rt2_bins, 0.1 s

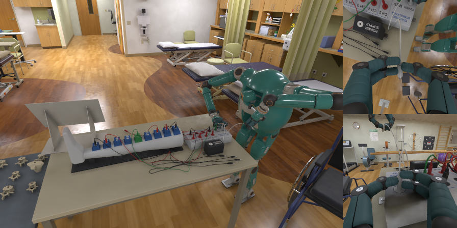R 350 -23 82, 34 94 6, 94 -34 4, 2, tips 0 -11 128, 12 8 130, -12 9 130. L 360 225 230, 4 -33 -94, -99 -11 -1, 2, tips 0 11 128, 12 -8 129, -12 -9 129. Base. Camera 1294 944 912, -40 -77 -49, -89 45 2

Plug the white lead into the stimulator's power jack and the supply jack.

0 126 123 129 128 128 128 223 128 124 129 128 131 129 128 132 129 129 127 128 126 127 133 255 128 128 128 128 128 128 128 128 128 128 128 128
